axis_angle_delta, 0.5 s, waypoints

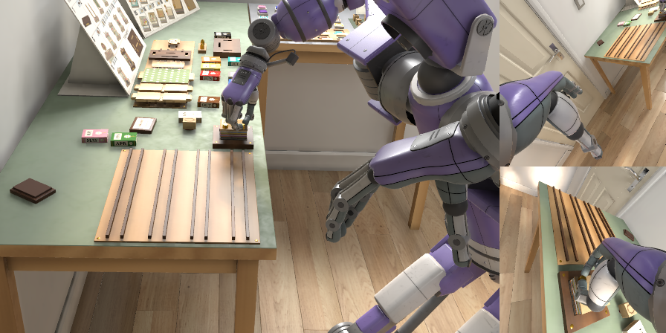R 258 -475 36, 0 0 -100, 83 56 0, 2, tips 18 34 107, 19 57 109, 6 44 70, -10 41 61. L 421 340 322, -1 -1 -100, -67 75 0, 96, tips 15 12 123, 21 -106 124, 4 -106 125, -13 -107 122. Base. Camera 759 738 676, -35 -80 -49, -93 38 4

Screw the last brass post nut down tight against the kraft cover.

right position: -0.1 0.0 0.0; gripper: 0.5; thumb: -0.8 -0.1 0.0; index: 0.7 0.2 -0.1; middle: 0.0 0.0 -0.1; ring: 0.0 0.1 -0.1
left position: 0.0 -0.1 0.0; rotation: 0.46 0.61 0.64 0.3
base: 0.0 0.0 0.0
